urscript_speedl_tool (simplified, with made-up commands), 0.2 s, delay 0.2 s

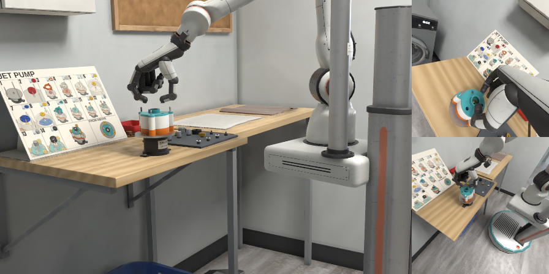R -164 168 1534, -2 100 0, -98 -2 19, 21, tips 24 37 154, 24 96 156, 9 62 105, -14 58 92, -30 55 84. Base. Camera 1174, 0 18 98, 100 2 0

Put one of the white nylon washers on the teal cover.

speedl(in_tool([0.002, 0.000, -0.025, 0.00, 0.00, 0.00]), a=5)
rq_move(217)
set_thumb([0.000, 0.000, 0.000])
set_index([0.000, 0.000, 0.000])
set_middle([0.000, 0.000, 0.000])
set_ring([0.000, 0.000, 0.000])
set_little([0.000, 0.000, 0.000])
set_base([0.000, 0.000, 0.00])
